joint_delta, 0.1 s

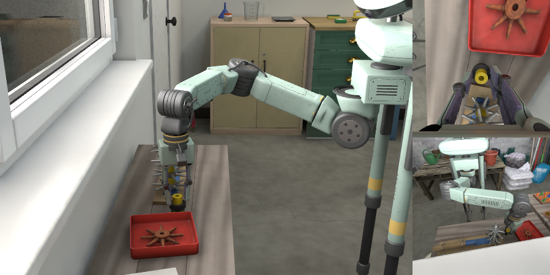R joints 18 109 -90 90 -71 90 -37, 706 256 56, 0 0 -100, 95 32 0, 36. Torso joints 514. Base. Camera 521 1411 644, 9 -93 -35, -100 -9 0

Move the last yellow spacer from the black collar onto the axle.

R500500500500500500500481
